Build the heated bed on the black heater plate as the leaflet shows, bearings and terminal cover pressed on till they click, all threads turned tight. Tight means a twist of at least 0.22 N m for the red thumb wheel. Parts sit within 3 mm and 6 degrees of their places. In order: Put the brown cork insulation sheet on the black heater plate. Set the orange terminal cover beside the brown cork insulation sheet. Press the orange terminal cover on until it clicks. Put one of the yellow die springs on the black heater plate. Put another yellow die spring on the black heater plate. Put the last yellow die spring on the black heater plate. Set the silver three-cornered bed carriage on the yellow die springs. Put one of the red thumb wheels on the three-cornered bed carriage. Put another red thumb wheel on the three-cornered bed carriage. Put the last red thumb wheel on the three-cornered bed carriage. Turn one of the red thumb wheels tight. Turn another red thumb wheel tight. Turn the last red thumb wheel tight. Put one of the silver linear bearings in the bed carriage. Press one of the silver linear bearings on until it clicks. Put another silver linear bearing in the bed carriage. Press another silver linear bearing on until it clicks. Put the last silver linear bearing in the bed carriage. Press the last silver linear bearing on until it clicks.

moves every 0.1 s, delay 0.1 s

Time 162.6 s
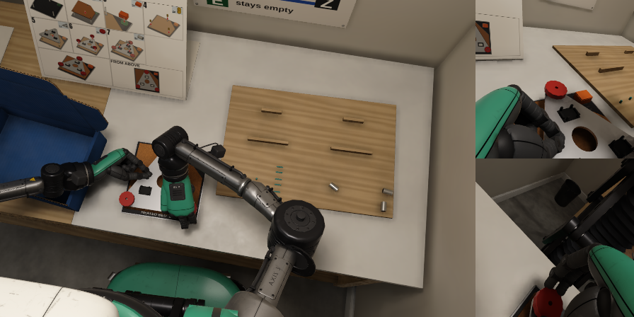C572 R469773305501600500502500400031t514523624i524568625m506569625r490540562l479539556e526708282 L440776327574562473465501406000t516451622i517445626m506455563r490457556l478458551e332705282

R502500505500557500500m500493498r500500497l500500498e534503472
R502500505500557501500e535500468
R502501505501558501500t503511498r500501497l500501498e536499464
R502501506501558500500e535496461
R503501506501557500500
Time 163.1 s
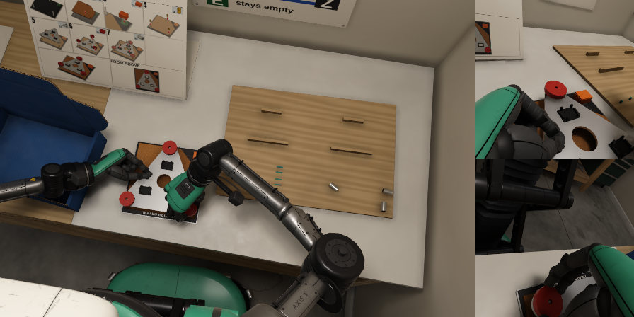C572 R469774305502600499415501447031t516525624i525570625m507570625r490541558l479540553e543710267 L440776327574562473465501406000t516451622i517445626m506455563r490457556l478458551e332705282

R503501506501556501500i498489498r500501498l500501499
R503501505502554501500
R503501504501551500500e514501468
R502502504501550500500t498511498r499501499l500501499e504518465
R501502503501551500500e493533462
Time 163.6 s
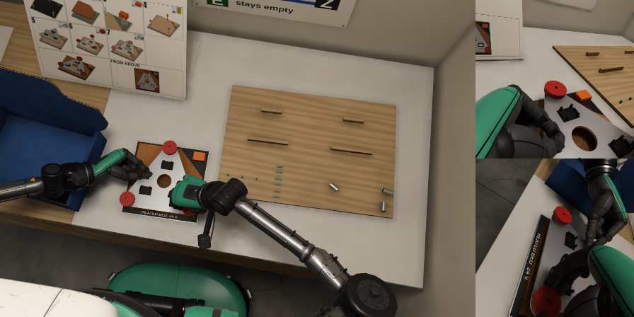C572 R469773306501600499409501541030t518524624i525569626m507568625r490542556l478541552e555708249 L440776327574562473465501406000t516451622i517445626m506455563r490457556l478458551e332705282

R502503503501553499500t497513497m500495498r499501499e484539466
R502504502501556499500i498492498
R500504500500557499500
R498505497500556499500
R499505496499556499500t503514497
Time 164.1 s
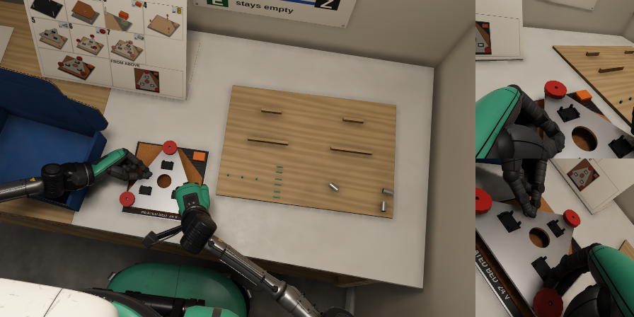C572 R468773306499600499484501599030t513523624i524568625m507569625r489543556l478542551e545727234 L440776327574562473465501406000t516451622i517445626m506455563r490457556l478458551e332705282

R500505497499555498500
R500505497499539498500e458524503
R499505497499517498500
Rt503511498i498490498m499492498
hold
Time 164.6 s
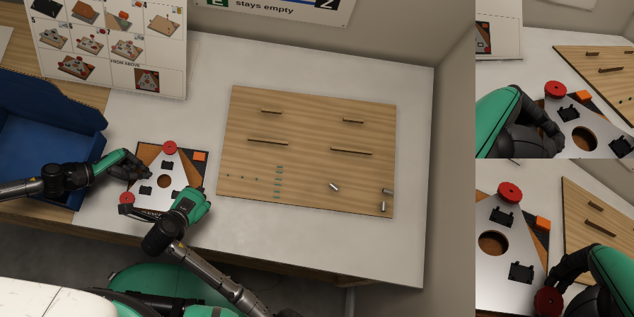C572 R469773306499600501548500588030t514525624i524570626m507570625r489543556l478542551e525742233 L440776328574562473465501406000t516451622i517445626m506455563r490457556l478458551e332705282

R500500501500500500500
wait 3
R500500501500500500500
hold
hold
Lt505466477i509545471
Lt505467477
Rt501507499i499495499m500496499
Rt500501500i500499500m500499500 Li509545470
Rt500499500i500501500m500501500 Lt505466477
Rt500498500i500502500m500502500
Rt500498500i500502500m500502500
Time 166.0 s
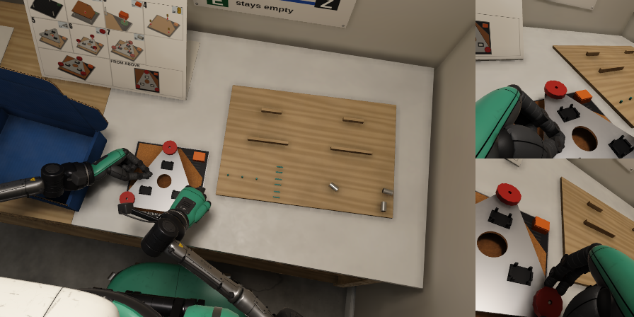C572 R469773306499600501548499588033t515522624i524571626m506571625r489543556l478542551e525742233 L440776327574562473465501406000t516451622i517445626m506455563r490457556l478458551e332705282

Rt500497500i500502500m500502500 Li509546470
Ri500503500m500503500
Rr500500501
Ri500503500r501497503l500499501 L498511499
Ri499501500r500498506l501498505
R500499502498489500500i499500499r500499504l500498504
R500495502499467499500m501500500r500500506l501498506
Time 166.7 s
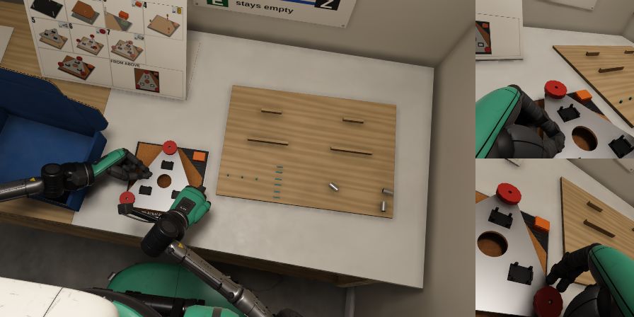C572 R468773306499600501546500589041t515519624i524575626m506575625r490540560l478540554e524742233 L440776327574562473465501406000t516451622i517445627m506455563r490457556l478458551e332705282

R501493502500451500500r500501504
R501494501500444501500l501500504e555457502
R500496501500443501500r500500502l500500502e549453508
R500498501500443501500
R500500501499444501500
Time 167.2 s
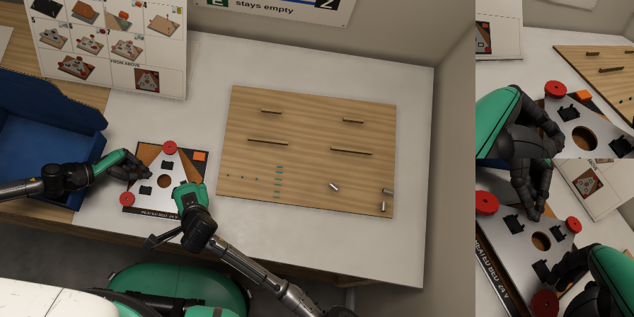C572 R468771305501600500457501590041t515519624i523575625m507575625r490541565l479539559e546726235 L440776327574562473465501406000t516451622i517445627m506455563r490457556l478458551e332705282

R501500502499447502500e518466524
R501499503499450502500e510472529
R502499503500451501500e500482531
R500499502500449501500
R500499501499446501500
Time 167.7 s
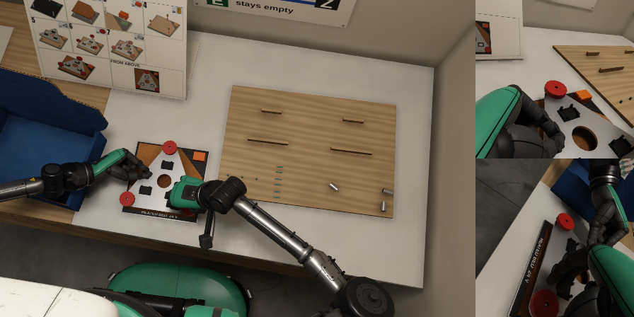C572 R468771305502600500400502508041t515519624i523575625m507575625r490540566l478539559e553710251 L440776327574562473465501406000t516451622i517445627m506455563r490457556l478458551e332705282

R499499501498444501500
R499500501498443501500
R500500501499442500500
R500501501499442500500e466498540
R500503501499443499500
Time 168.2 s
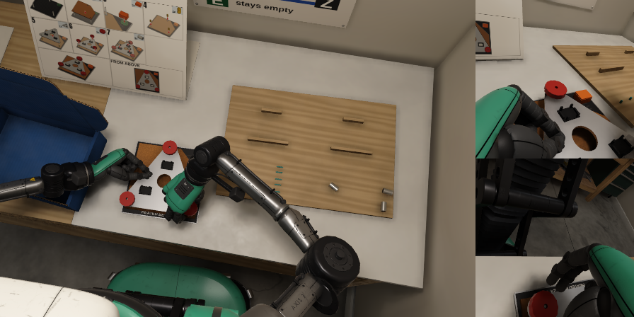C572 R469771305500600500434500425041t515519624i523575625m507575625r490540566l478539559e541713266 L440776327574562473465501406000t516451622i517445627m506455563r490457556l478458551e332705282

R500505502500443499500
R500507502500445499500t500502500i500499500m500497500e470484531
R501505502499463499500t500505500i500496500m500495500e481481523
R501502502m500495500e492489511
Rt500499500i500496500m500495500
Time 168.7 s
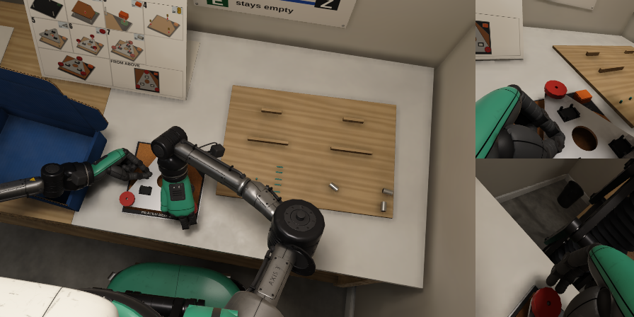C572 R469773305501600500512500401036t515521624i523572625m507571625r490540566l478539559e526708282 L440776327574562473465501406000t516451622i517445627m506455563r490457556l478458551e332705282

Rt500499500i500496500m500494500
Rm500499500
Ri500496500
Ri500501500m500498499
Rt501507499i500499500m499495499
Rt501511498i500496499m499492498r500500497l501500497
R500501502500502500500t501511498
